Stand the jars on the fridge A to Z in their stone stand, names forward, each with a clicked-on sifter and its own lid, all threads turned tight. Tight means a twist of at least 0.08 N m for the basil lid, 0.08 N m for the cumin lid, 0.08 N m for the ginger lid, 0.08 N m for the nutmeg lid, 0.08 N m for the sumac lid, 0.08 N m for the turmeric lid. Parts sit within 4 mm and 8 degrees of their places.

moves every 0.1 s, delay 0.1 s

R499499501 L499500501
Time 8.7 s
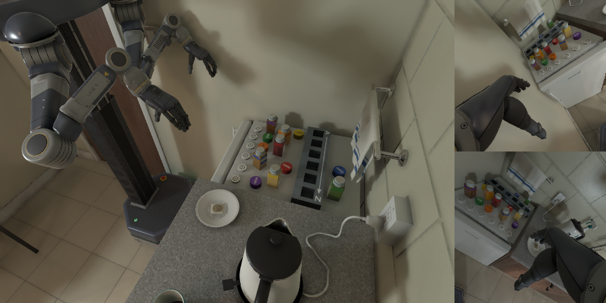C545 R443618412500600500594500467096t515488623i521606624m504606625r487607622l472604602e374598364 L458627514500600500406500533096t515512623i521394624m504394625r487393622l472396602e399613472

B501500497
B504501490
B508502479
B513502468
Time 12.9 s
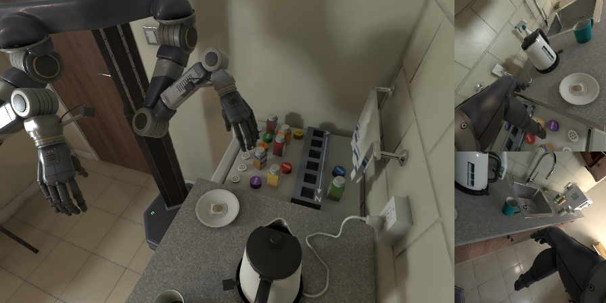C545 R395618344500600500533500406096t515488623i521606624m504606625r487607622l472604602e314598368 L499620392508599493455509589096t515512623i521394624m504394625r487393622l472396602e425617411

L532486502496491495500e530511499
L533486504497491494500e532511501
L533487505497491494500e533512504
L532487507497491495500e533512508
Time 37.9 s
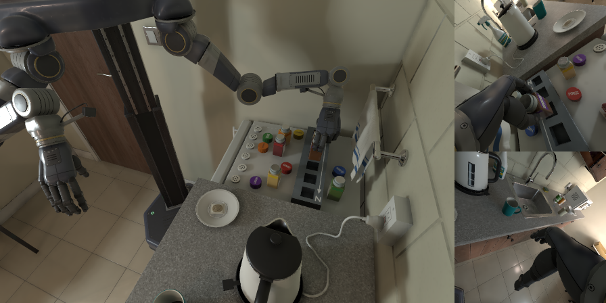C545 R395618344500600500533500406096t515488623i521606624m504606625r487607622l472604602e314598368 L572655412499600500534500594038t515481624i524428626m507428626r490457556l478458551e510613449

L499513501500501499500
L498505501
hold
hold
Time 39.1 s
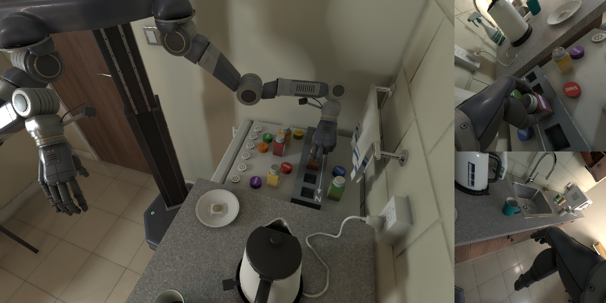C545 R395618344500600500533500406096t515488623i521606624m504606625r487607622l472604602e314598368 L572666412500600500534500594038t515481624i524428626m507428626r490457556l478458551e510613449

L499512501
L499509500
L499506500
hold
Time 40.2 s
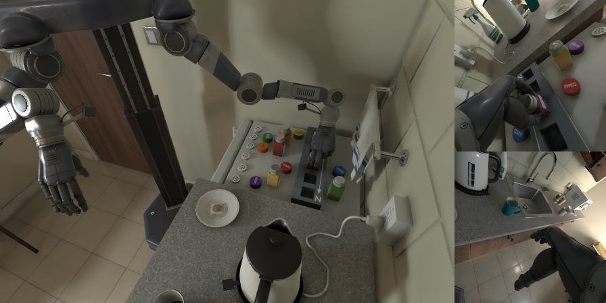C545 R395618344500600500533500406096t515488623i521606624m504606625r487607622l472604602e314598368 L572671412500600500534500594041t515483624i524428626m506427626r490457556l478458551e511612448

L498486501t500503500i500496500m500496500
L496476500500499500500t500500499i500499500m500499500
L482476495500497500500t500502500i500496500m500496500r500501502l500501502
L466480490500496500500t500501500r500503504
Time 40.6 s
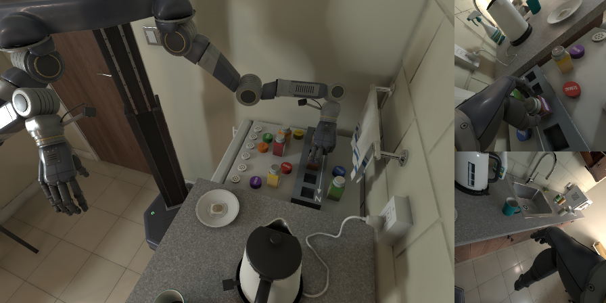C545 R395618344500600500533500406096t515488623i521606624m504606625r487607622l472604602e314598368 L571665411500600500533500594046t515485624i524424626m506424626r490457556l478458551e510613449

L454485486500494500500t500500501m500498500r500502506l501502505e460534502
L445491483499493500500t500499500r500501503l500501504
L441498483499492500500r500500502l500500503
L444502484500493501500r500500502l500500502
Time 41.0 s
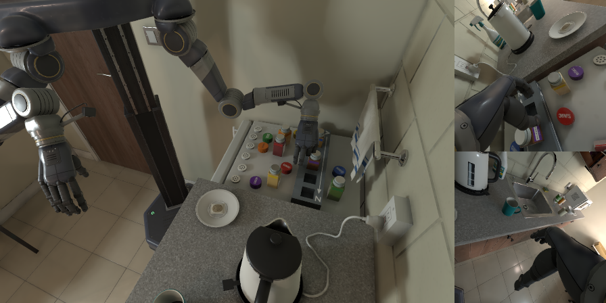C545 R395618344500600500533500406096t515488623i521606624m504606625r487607622l472604602e314598368 L550660405501600500524500597049t515485624i524421626m506421626r490460562l478460556e493627449

L454504486500494501500
L468505490500496500500r500500502l501500501
L482505495500498500500r500500502l501500501
L492504498r500500502
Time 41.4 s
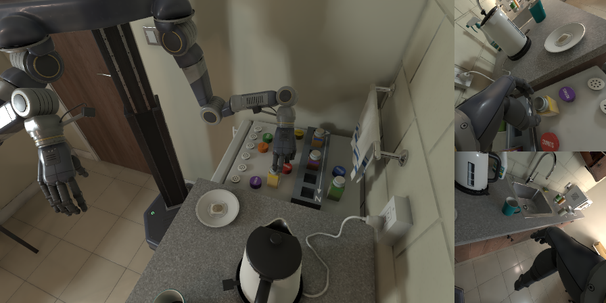C545 R395618344500600500533500406096t515488623i521606624m504606625r487607622l472604602e314598368 L533662400501600500516500599049t515485624i524421626m506421626r490460564l478460558e475636450

L498503500r500500502l500501501
hold
Ll500501501
hold
hold
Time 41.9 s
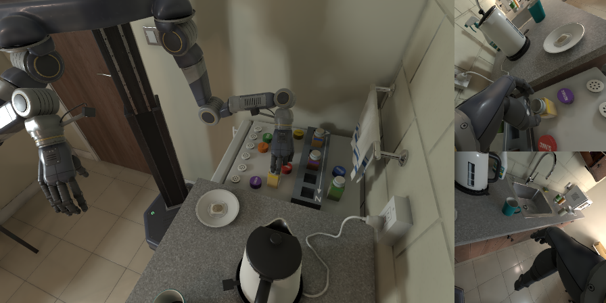C545 R395618344500600500533500406096t515488623i521606624m504606625r487607622l472604602e314598368 L532663399500600500516500599049t515485624i524421626m506421626r490460566l478461559e473636451

L499507501
L500514501500499500500t500496500i500505499m500505499
L500515501t500495500m500506499
L499512501i500505500m500506500
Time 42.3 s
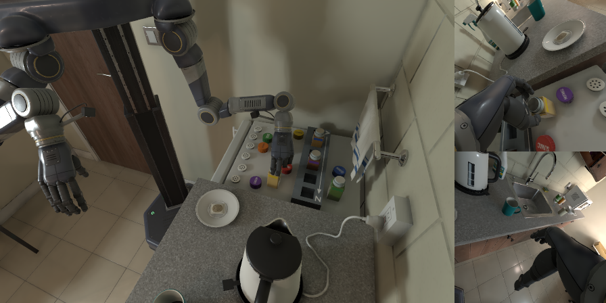C545 R395618344500600500533500406096t515488623i521606624m504606625r487607622l472604602e314598368 L532667399500600500515500599044t515483624i524424625m506424625r490460566l478461560e472636451

L499507501t500496500i500504500m500505500
L499503501t500497500i500504500m500505500
Lt500496500i500504500m500505500
Lt500501500i500504500m500499500
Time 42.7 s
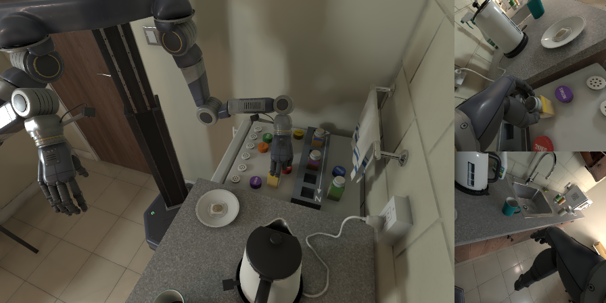C545 R395618344500600500533500406096t515488623i521606624m504606625r487607622l472604602e314598368 L532669399500600500515500599035t515479624i524429625m506429625r490460566l478461560e471637451

Lt500499500i500499500m500501500
Lt501491498i499503499m500504499r500500499l501499499
L500498501t501482496i499507498m500508498r500500497l501500497
L500487501t502478495i499510498m500511497l501500497
L500471501t501480495r500500497l501500497
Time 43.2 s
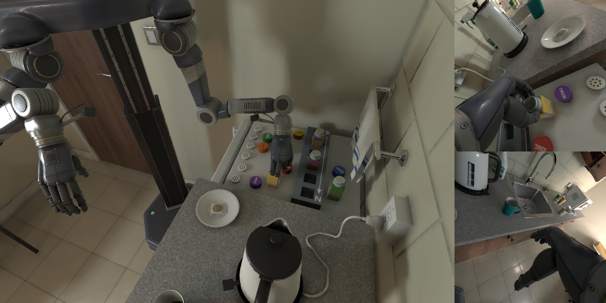C545 R395618344500600500533500406096t515488623i521606624m504606625r487607622l472604602e314598368 L532669399500600500515500599032t515477624i524430625m506430625r490460564l479461558e471637451

L500453501499499500500t501480495i499511498m499511497r500500497l501500497
L501440503499496500500r500500497
L507437506500485500500m500511496r500500497l500500498
L513444510501472501500
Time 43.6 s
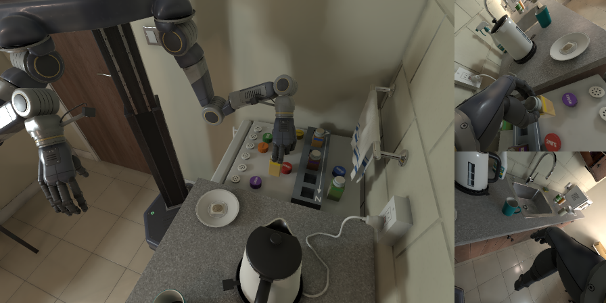C545 R395618344500600500533500406096t515488623i521606624m504606625r487607622l472604602e314598368 L533648400501600499510501600031t515477624i524430625m506431625r490460561l480461554e476635449

L518462513500463501500r500499497l500499498
L521479515500457500500
L521492515500455500500
L521497515500455500500r499499499l500499499
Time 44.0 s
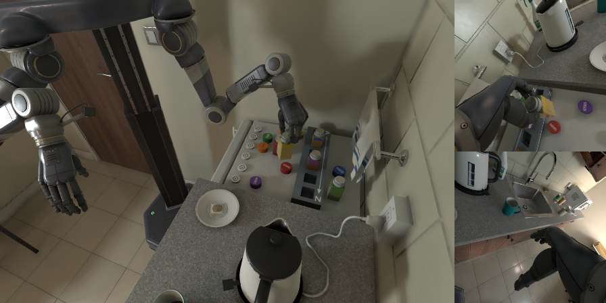C545 R395618344500600500533500406096t515488623i521606624m504606625r487607622l472604602e314598368 L541634405500600500454500589031t515477624i524431625m507431625r490459558l479460552e480634448

L522499515500455500500
L522500515500455500500
L522500515500455500500r500499499l500499499
L522499515500454500500
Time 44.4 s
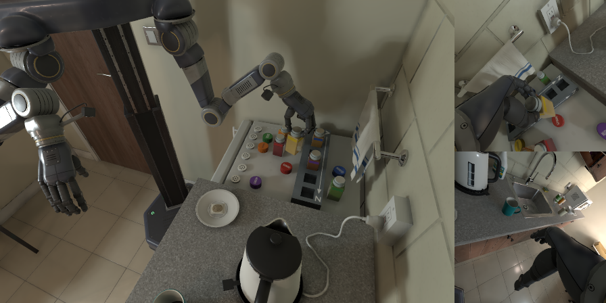C545 R395618344500600500533500406096t515488623i521606624m504606625r487607622l472604602e314598368 L551634412499600499409500540031t515477624i524431625m507431625r490459557l479459551e476635446

L522499514501454499500
L522500515501455500500e518491487
L522500515501455500500e523488485
L522499515501455500500e525484482
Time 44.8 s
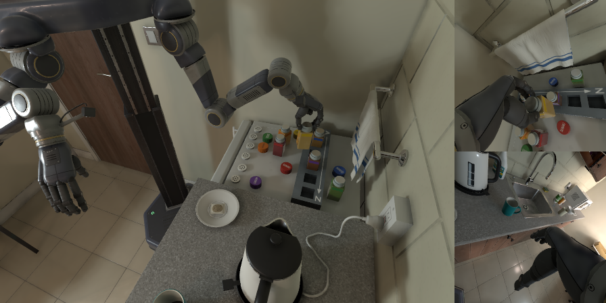C545 R395618344500600500533500406096t515488623i521606624m504606625r487607622l472604602e314598368 L561634418499600499404499473031t515477624i524431625m507431625r490458556l478458551e481632441

L522499514500455500500
L522500515500455500500
L522506515500455500500
L521515515500456500500
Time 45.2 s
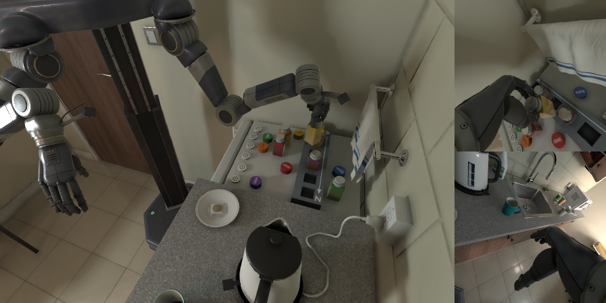C545 R395618344500600500533500406096t515488623i521606624m504606625r487607622l472604602e314598368 L571634424499600499442499419031t515477624i524431625m507431625r490458556l478458551e492624433

L517530513500463499500
L512542510501472499500
L506539506500484500500
L501527503500494500500
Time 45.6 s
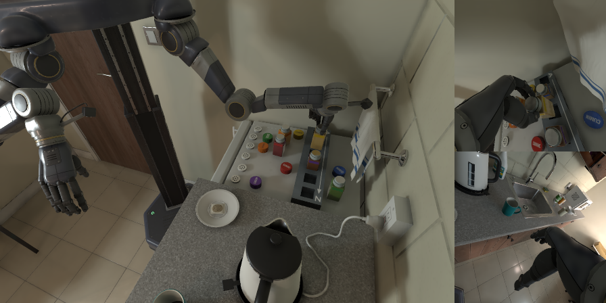C545 R395618344500600500533500406096t515488623i521606624m504606625r487607622l472604602e314598368 L578649428500600500488500401031t515477624i524431625m507431625r490458556l478458551e502614427

L499514501
L498505500
L498500500
Lt502479494i498510497r500499499
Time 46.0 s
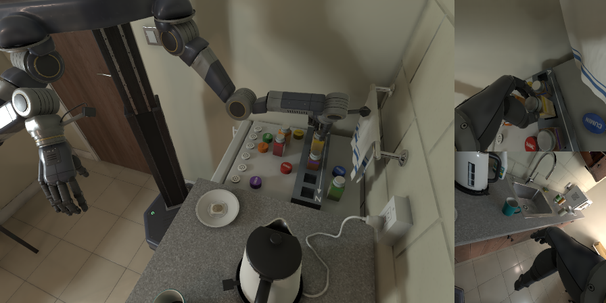C545 R395618344500600500533500406096t515488623i521606624m504606625r487607622l472604602e314598368 L578655429500600500490500400031t515477624i524431625m507431625r490458556l478458551e502614427

hold
hold
L498502501499499500500
L497505501499498499500
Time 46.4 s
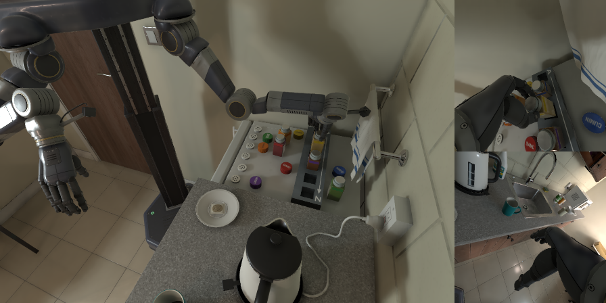C545 R395618344500600500533500406096t515488623i521606624m504606625r487607622l472604602e314598368 L578655428500600500490500400031t515477624i524431625m507431625r490457556l478458551e502614427

L497506501
L498507501500500500500
L499509501
L499511501
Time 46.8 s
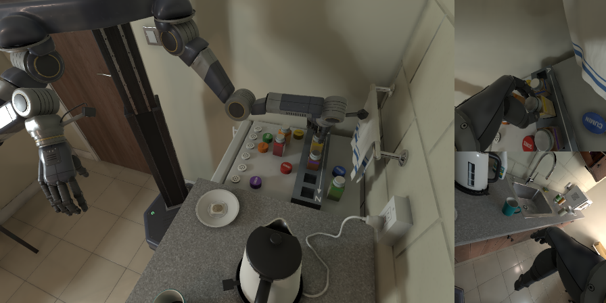C545 R395618344500600500533500406096t515488623i521606624m504606625r487607622l472604602e314598368 L578659429500600499492499400031t515477624i524431625m507431625r490457556l478458551e501615428

L499512500
L499513501
L498510501
L498507501
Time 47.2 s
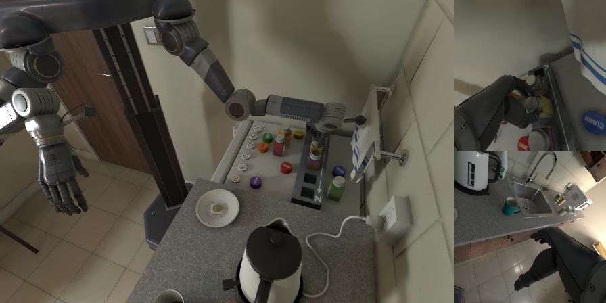C545 R395618344500600500533500406096t515488623i521606624m504606625r487607622l472604602e314598368 L578665429500600500492499400031t515477624i524431625m507431625r490457556l478458551e501615428

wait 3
Lt501484497i499507499m499508498
L499499501t500495499i500502499m500503499
L499498501t500501500i500499500m500499500
L499497501
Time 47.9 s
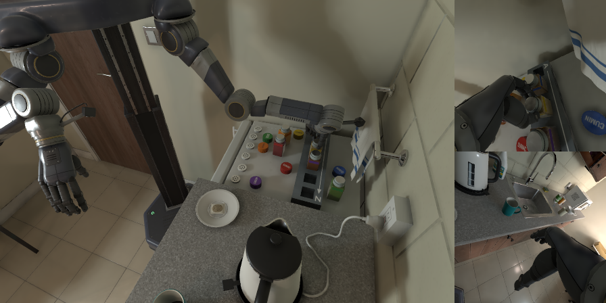C545 R395618344500600500533500406096t515488623i521606624m504606625r487607622l472604602e314598368 L578666428500600500492500400033t516479624i524430625m506431625r490457556l478458551e501615428

L497490502500505500500t500501500i500499500m500499500
L494484503500511500500t500502500i500498500m500498500
L488486504500523500500t500506500i500493500m500492500r500501502l500501501
L483491506500534499500r500501504l500502504
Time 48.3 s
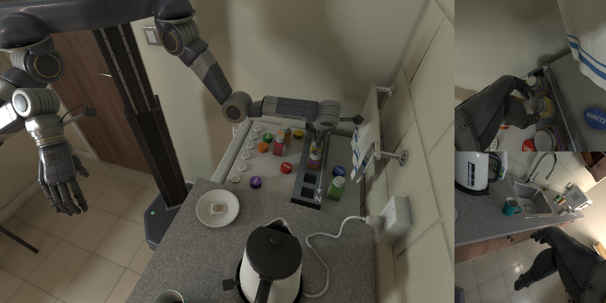C545 R395618344500600500533500406096t515488623i521606624m504606625r487607622l472604602e314598368 L576662429500600499480499402038t515481624i524428625m506428625r490457556l478458551e498618429

L480495508500540499500r500502507l501502506
L480498509500543500500t500501500l500500504
L481499509500544500500i499499500r500500502l500500502
L481499508500543500500r500500502l500500502
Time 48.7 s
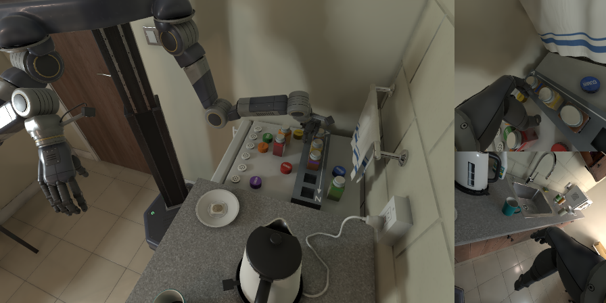C545 R395618344500600500533500406096t515488623i521606624m504606625r487607622l472604602e314598368 L568660432500600499427499431048t515486624i524422625m506422625r490459562l478460556e481632440

L480499508500543499500i500499500r500500502
L480499508500543499500r500501503
L480499509500543500500r500500502l500500501
L481500509500543500500
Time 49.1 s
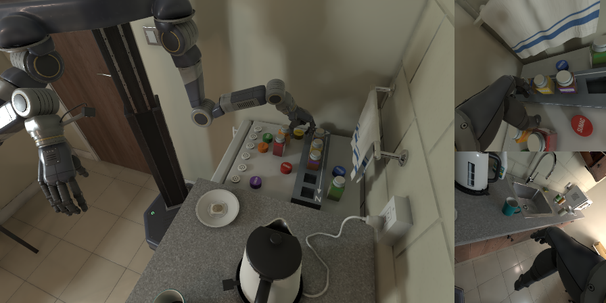C545 R395618344500600500533500406096t515488623i521606624m504606625r487607622l472604602e314598368 L560660435500600499401500489049t515485624i524421625m506422625r490460565l478460558e465638450

L481500508500544500500r500500501l501500501
L481500508500544500500
L481500508500544500500
L481500508500543500500l500501501
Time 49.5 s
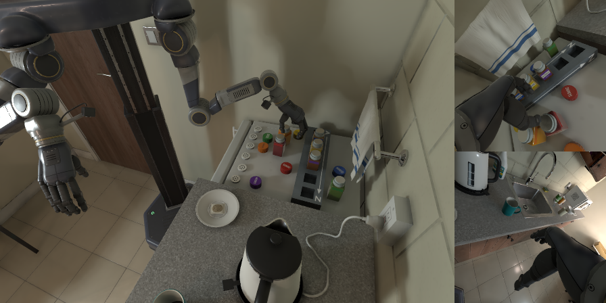C545 R395618344500600500533500406096t515488623i521606624m504606625r487607622l472604602e314598368 L552660439500600500414500551049t515485624i524421625m506422625r490460566l479460559e460638453

L482502507500541500500
L484503507500537500500
L488504505500527500500
L492505504500518500500
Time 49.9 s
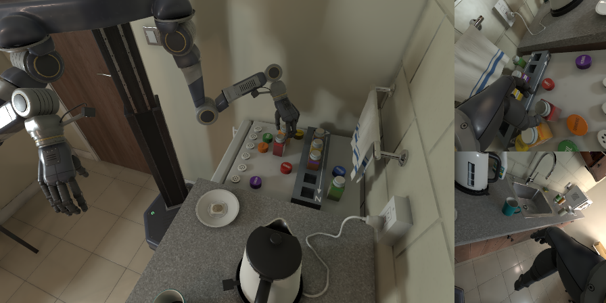C545 R395618344500600500533500406096t515488623i521606624m504606625r487607622l472604602e314598368 L545661442501600500456500590049t515485624i524421625m506422625r490460566l479461560e466638453

L495505502500510501500
L497504501500504501500
hold
hold
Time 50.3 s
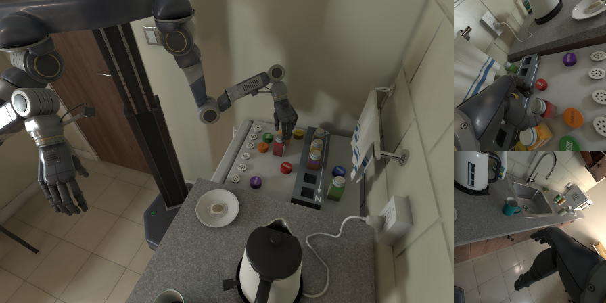C545 R395618344500600500533500406096t515488623i521606624m504606625r487607622l472604602e314598368 L543663442500600500468500595049t515485624i524421625m506422625r490460566l479461560e469637454

hold
L499507501
L499514501t500496500i500504500m500504500
L499515501t500495500i500505500m500505500
L499512501t500495500i500505500m500505500
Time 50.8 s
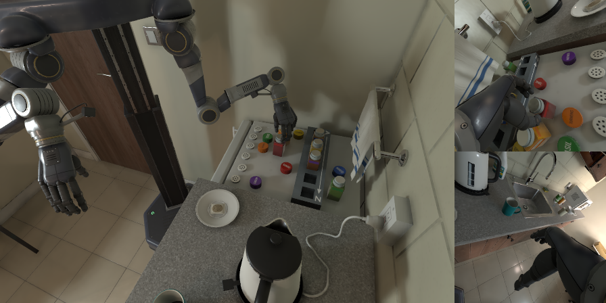C545 R395618344500600500533500406096t515488623i521606624m504606625r487607622l472604602e314598368 L543666442500600500467500595047t515485624i524422625m506422625r490460566l479461560e468637454

L500507501t500496500i500504500m500505500
L500502501500501499500t500496500i500504500m500505500
L500501501t499501500i500504500
L499501501500500500500i500501500m500499500
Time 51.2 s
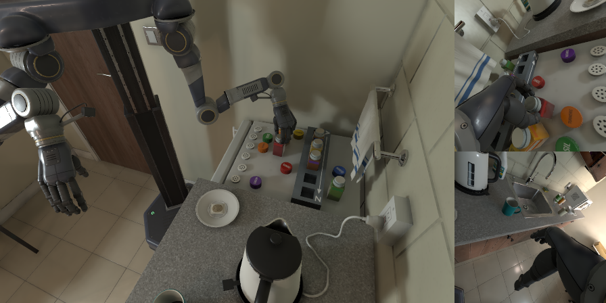C545 R395618344500600500533500406096t515488623i521606624m504606625r487607622l472604602e314598368 L543669442500600500468500595037t516481625i524428625m506428625r490460566l479461560e467638454

Lt500491498i499503499m500503499r500500499l500500499
Lt501482497i499506499m500506498r500500497l501500497
L500499501t502476494i499510498m500510497
L500488501r500500497l501499497
L500474500r500500497l501500497e508499504
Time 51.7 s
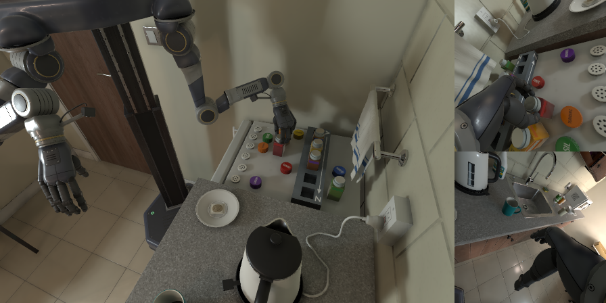C545 R395618344500600500533500406096t515488623i521606624m504606625r487607622l472604602e314598368 L543669442500600500468500595036t515480625i524429625m506429625r490460564l479461557e467638454

L500457499500499500500t502479494i498510497m499511497r500500497l500500498
L501445497500495500500t501480495i498511498r500500497l500500498
L506442488500486500500
L511448478500476500500r500499497l500499498
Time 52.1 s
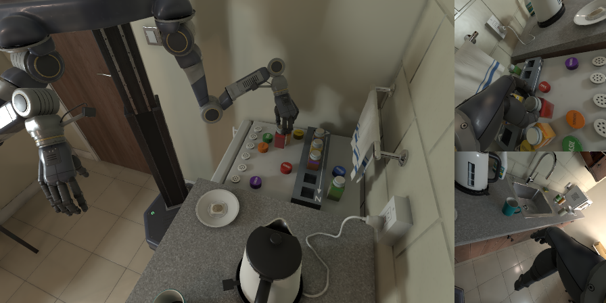C545 R395618344500600500533500406096t515488623i521606624m504606625r487607622l472604602e314598368 L543653441500600500465500594031t515477624i524430625m506430625r491460560l479461554e472637455

L515465468500467500500
L518481462499460500500
L520491460499458500500i499510497r499499498l500499499
L520496460499458500500
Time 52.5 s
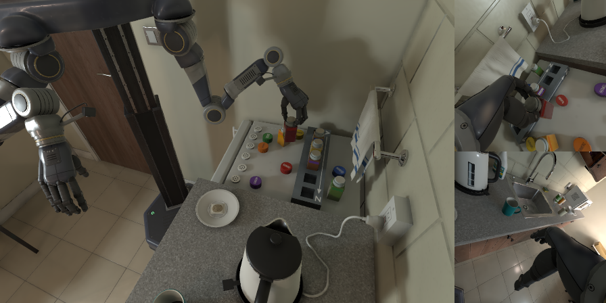C545 R395618344500600500533500406096t515488623i521606624m504606625r487607622l472604602e314598368 L550637429500600500427500568031t515477624i524430626m505431625r491459558l479460552e475636451

L520499461500457500500
L520502461500457500500r500498499l500499499
L521507460500457499500
L520515461500459499500
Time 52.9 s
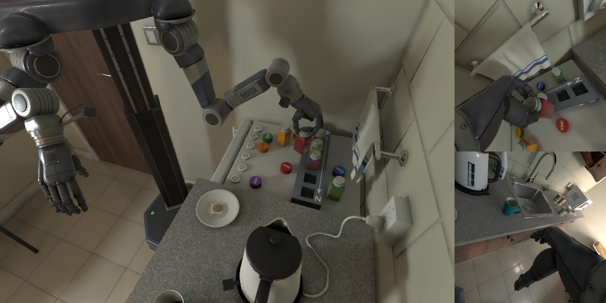C545 R395618344500600500533500406096t515488623i521606624m504606625r487607622l472604602e314598368 L559637411499600500401499511031t515477624i524431625m505431625r490458556l478459551e479633442

L515527469500467499500
L510535480500477499500
L505532491500487500500
L501522498499495500500
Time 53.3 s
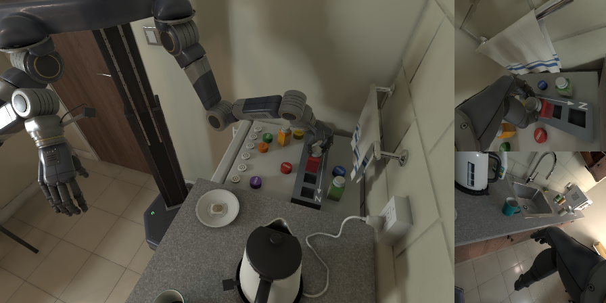C545 R395618343500600500533500406096t515488623i521606624m504606625r487607622l472604602e314598368 L566648397500600500407500463031t515477624i524431625m505431625r490457556l478458551e484629432

L499512501
L498505501
hold
hold
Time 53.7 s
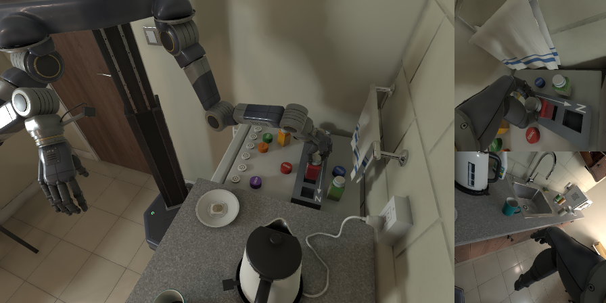C545 R395618344500600500533500406096t515488623i521606624m504606625r487607622l472604602e314598368 L566655396500600499409500459031t515477624i524431625m505431625r490457556l478458551e483629432

hold
hold
hold
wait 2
L500498502
